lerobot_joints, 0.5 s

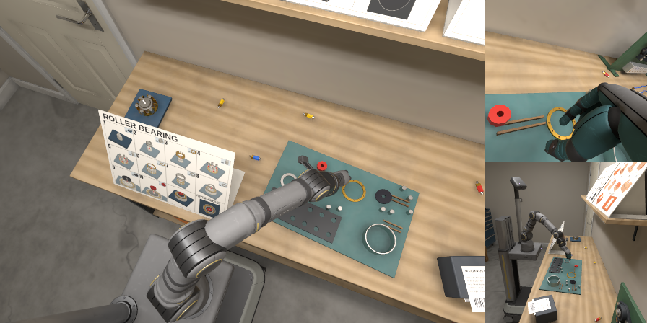R joints 25 23 -11 96 -3 24 28, 504 -300 993, 14 10 -98, 56 -83 0, 14, tips 12 21 105, 12 58 106, 5 37 62. Torso joints 544. Base. Camera 167 -188 1871, 32 17 -93, 35 -93 -5
{"j1.pos": 25.1, "j2.pos": 22.8, "j3.pos": -11.3, "j4.pos": 96.0, "j5.pos": -3.0, "j6.pos": 23.8, "j7.pos": 27.7, "grip.pos": 17, "thumb_x.pos": 12.5, "thumb_y.pos": 21.0, "thumb_z.pos": 104.7, "index_x.pos": 12.5, "index_y.pos": 57.7, "index_z.pos": 105.8, "middle_x.pos": 5.4, "middle_y.pos": 36.6, "middle_z.pos": 62.1, "t1.pos": 543.9, "forward.pos": 0.0, "left.pos": 0.0, "turn_left.pos": 0.0}

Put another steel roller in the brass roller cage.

{"j1.pos": 45.1, "j2.pos": 25.7, "j3.pos": -1.3, "j4.pos": 99.7, "j5.pos": 7.3, "j6.pos": 16.5, "j7.pos": 7.6, "grip.pos": 17, "thumb_x.pos": 12.3, "thumb_y.pos": 21.0, "thumb_z.pos": 104.7, "index_x.pos": 12.4, "index_y.pos": 57.4, "index_z.pos": 105.7, "middle_x.pos": 5.3, "middle_y.pos": 36.8, "middle_z.pos": 62.2, "t1.pos": 543.9, "forward.pos": 0.0, "left.pos": -0.2, "turn_left.pos": 0.0}
